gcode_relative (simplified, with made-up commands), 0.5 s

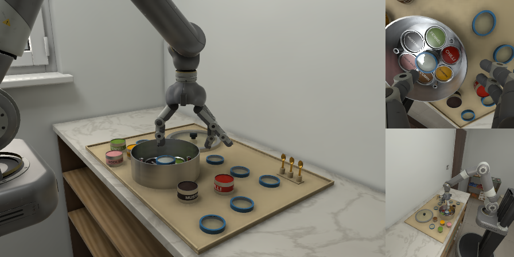R 555 35 977, 0 0 -100, 70 -71 0, 115, tips 0 -73 176, 30 66 178, 0 65 178, -30 124 157. Base. Camera 25 -630 1300, 61 73 -32, 77 -64 1

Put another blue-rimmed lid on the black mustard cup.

G91 G1 X37.1 Y-44.1 Z-2.5 A-0.1 B-0.2 C-17.0 S83.5
M100 (thumb) 0.0 12.8 -0.1
M100 (index) 0.0 -14.9 -0.2
M100 (middle) 0.0 -11.0 -0.2
